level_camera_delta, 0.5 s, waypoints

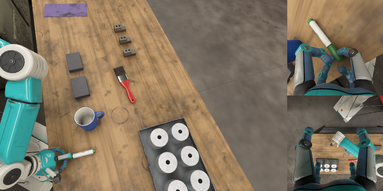R -354 295 -32, 0 100 0, 42 0 91, 126, tips 0 -73 123, 72 0 123, 0 72 123, -72 0 123. L -242 694 57, 37 90 24, 30 13 -95, 11, tips 0 15 122, 19 0 91, 0 -10 123, -20 0 91. Camera 1591, 9 89 45, 99 -10 0

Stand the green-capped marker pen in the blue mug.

R500500500 L500492500500500500489t500489492i500500500m500514492r500500500
